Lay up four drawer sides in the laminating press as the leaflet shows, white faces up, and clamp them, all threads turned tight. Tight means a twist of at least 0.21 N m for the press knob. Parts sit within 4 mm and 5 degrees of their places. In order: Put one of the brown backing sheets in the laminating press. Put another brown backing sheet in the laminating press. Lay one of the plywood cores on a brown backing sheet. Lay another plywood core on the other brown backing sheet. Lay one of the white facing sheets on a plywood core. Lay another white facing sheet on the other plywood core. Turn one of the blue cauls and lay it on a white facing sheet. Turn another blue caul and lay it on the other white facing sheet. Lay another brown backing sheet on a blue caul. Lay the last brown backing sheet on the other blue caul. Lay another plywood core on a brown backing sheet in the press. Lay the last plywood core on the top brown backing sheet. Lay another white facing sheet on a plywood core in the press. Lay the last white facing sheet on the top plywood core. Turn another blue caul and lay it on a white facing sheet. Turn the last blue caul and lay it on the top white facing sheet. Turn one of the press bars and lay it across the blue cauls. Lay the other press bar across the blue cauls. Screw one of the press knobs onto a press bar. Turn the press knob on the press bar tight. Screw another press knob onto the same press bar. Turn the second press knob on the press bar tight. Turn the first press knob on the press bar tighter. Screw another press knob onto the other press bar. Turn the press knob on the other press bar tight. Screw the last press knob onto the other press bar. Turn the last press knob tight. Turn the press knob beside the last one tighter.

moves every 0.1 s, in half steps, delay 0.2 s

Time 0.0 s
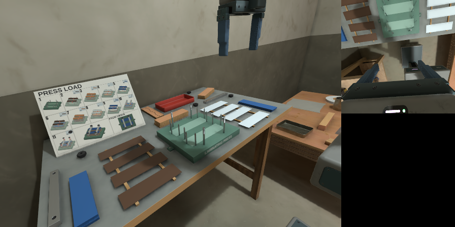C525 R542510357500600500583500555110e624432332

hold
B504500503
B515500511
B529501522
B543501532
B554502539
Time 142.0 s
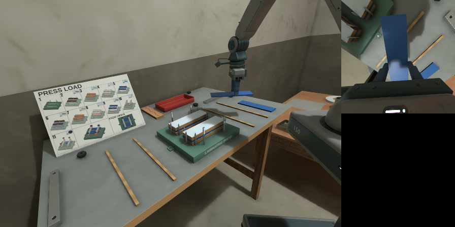C525 R571568442500600500510500599054e596445387

R394500453498464502500
R394500453500464502500
R396500455500464500500
R396500453500464500500
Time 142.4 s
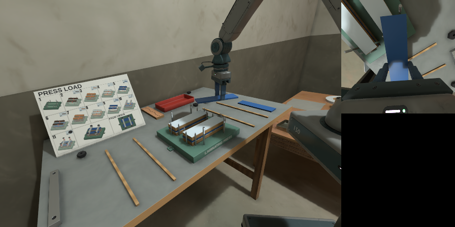C525 R549568432500600500484500599054e589447383

R396500453500464500500
R398502454500464502500
R412510461500466502500
R432520469500470502500
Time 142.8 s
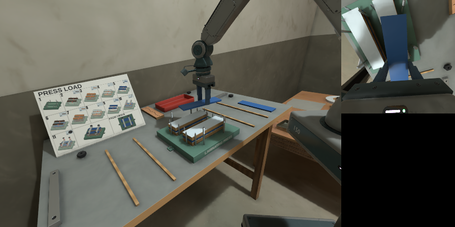C525 R528568422501600500459500591054e580450381

R459526482500478500500
R482526492500486500500
R496516499
hold
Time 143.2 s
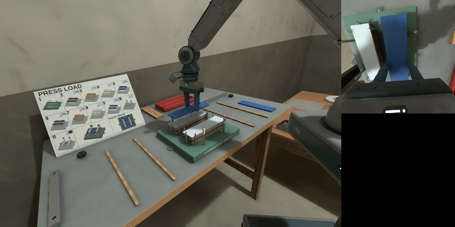C525 R515572416500600500443500582054e572455381

R500500500
hold
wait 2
R500508500
R500518500
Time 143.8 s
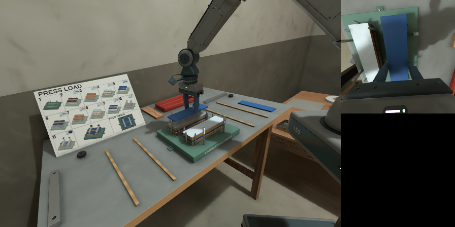C525 R515574416500600500441500581054e571456382

R498528500500498500500
R500530502
R500526500
R500516500
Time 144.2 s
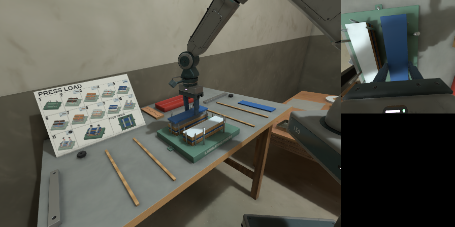C525 R515577416500600500441500581054e569458383

R500508500
R500502500
hold
hold
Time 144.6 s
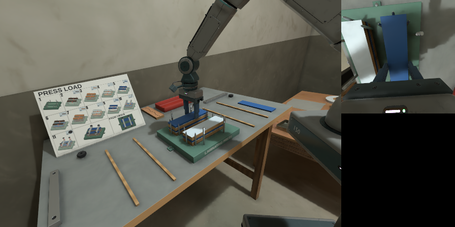C525 R515581416500600500441500581054e568460384

R500502500498500500512
hold
hold
hold
R500490500
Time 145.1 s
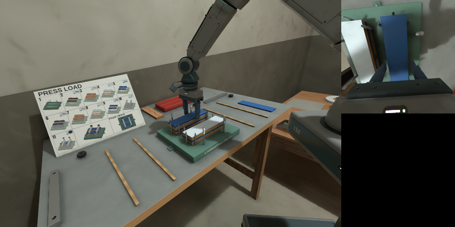C525 R515581416500600500441500581066e568460385

R500474500
R507456503500506500500
R520442508500516500500
R545448519500528500500
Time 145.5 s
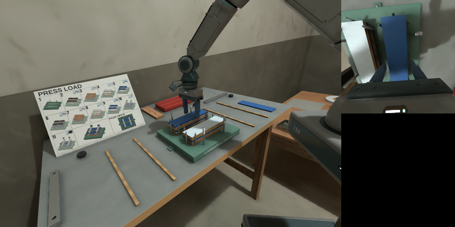C525 R515579416500600499441500581066e569459384

R573464534500534500500
R595484541500538500500
R604494545500538500500
R608500545500538500500
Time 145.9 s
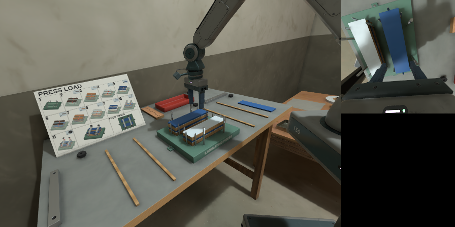C525 R523569420500600500455500589066e576452381

R608500547500536498500
R606500547500536498500
R606500547500536498500
R606500547500538500500
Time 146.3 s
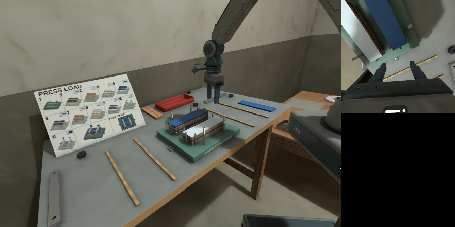C525 R545569430500600500481500598066e586448383

R606500547500538500500
R606500547500536500500
R606500545500536498500e528500515
R606500545500536498500
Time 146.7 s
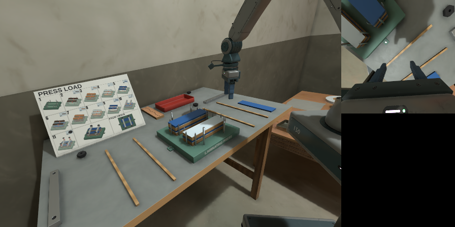C525 R567569440499600500508501600066e594446386

R606500545502536498500
R606500547502536500500
R606500547500538500500
R604504545500538500500
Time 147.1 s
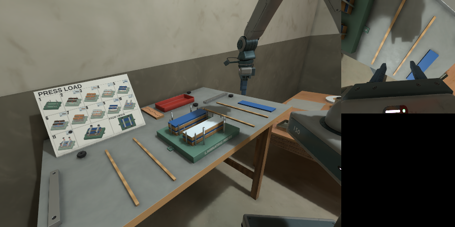C525 R589569449500600500533500595066e601446390

R597514543500538500500
R581530536500538500500
R561550526500536498500
R538566516500534498500
